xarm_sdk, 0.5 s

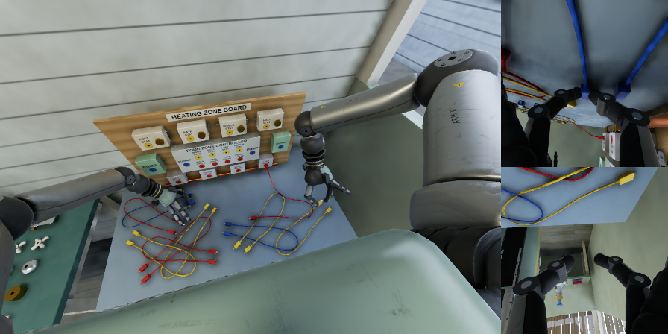R 329 -346 187, -57 -14 -81, 12 -99 8, 25, tips 0 -22 145, 23 102 129, 0 20 146, -23 100 131. L 534 190 20, -11 -58 -81, 99 -7 -8, 7, tips 0 14 144, 23 -99 132, 0 -10 146, -23 -97 134. Base. Camera 128 -18 774, 58 -15 -80, -24 -97 0
right.set_servo_cartesian([329.4, -346.1, 186.9, 174.3, 35.5, 3.8])
right.set_gripper_position(167)
right.move_thumb(0.0, -22.1, 144.6)
right.move_index(23.0, 102.3, 129.3)
right.move_middle(0.0, 20.4, 146.1)
right.move_ring(-23.0, 100.1, 131.4)
left.set_servo_cartesian([534.0, 190.5, 20.2, -174.3, 35.5, 89.1])
left.set_gripper_position(44)
left.move_thumb(0.0, 14.0, 143.7)
left.move_index(23.0, -98.9, 132.3)
left.move_middle(0.0, -10.2, 145.7)
left.move_ring(-23.0, -97.2, 133.8)
base.move(0.0, 0.0, 0.0)

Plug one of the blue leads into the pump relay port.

right.set_servo_cartesian([329.4, -346.0, 187.0, 174.3, 35.5, 3.8])
right.set_gripper_position(168)
right.move_thumb(0.0, -22.5, 144.3)
right.move_index(23.0, 102.4, 129.2)
right.move_middle(0.0, 20.6, 146.1)
right.move_ring(-23.0, 103.9, 127.6)
left.set_servo_cartesian([533.0, 190.7, 21.9, -174.4, 35.5, 89.0])
left.set_gripper_position(0)
left.move_thumb(0.0, -21.0, 119.7)
left.move_index(23.0, -89.2, 140.0)
left.move_middle(0.0, 39.8, 100.8)
left.move_ring(-23.0, -88.6, 140.0)
base.move(0.1, 0.0, 0.0)
